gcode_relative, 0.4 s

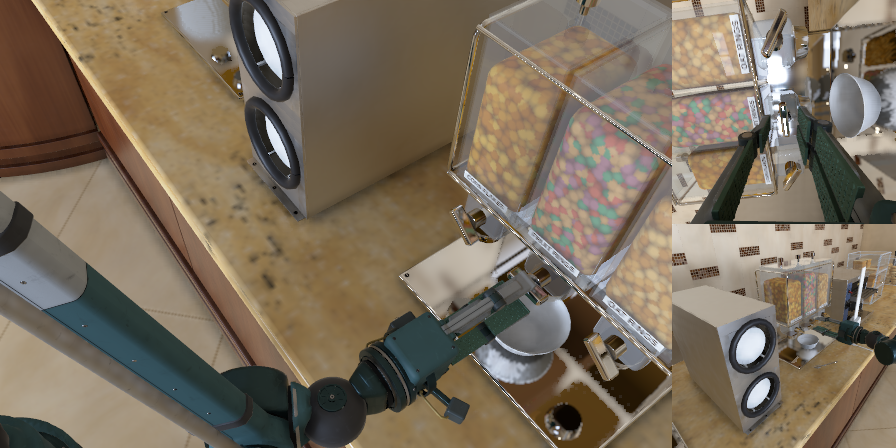R 750 -231 197, 100 -1 -2, -2 14 -99, 46. Camera 285 -474 954, 35 51 -79, 82 -57 0

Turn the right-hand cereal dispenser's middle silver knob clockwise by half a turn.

G91 G1 X13.8 Y-0.6 Z-0.7 A0.2 B0.0 C0.0 S35.2
